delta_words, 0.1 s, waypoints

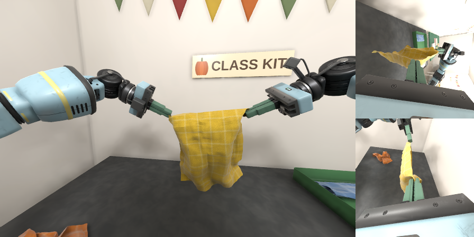R 224 38 368, -83 46 31, 13 -38 92, 2. L -35 43 410, 89 46 6, 44 -80 -40, 1. Base. Head 9 9. Camera 375, 0 15 99, 100 0 0

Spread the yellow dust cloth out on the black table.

R right 10 down 18 away 32 tipaway 0 close 2 L down 17 away 33 tipaway 0 close 1 B500500500 E500502
